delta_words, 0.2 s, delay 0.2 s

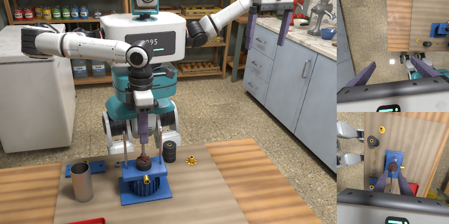R -69 497 707, 0 100 1, 22 1 -98, 36. L 348 284 979, 0 100 0, -93 0 -36, 128. Base. Camera 732, 1 50 86, 100 -2 0

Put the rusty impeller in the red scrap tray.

R down 66 tipaway 0 L right 0 B500500500
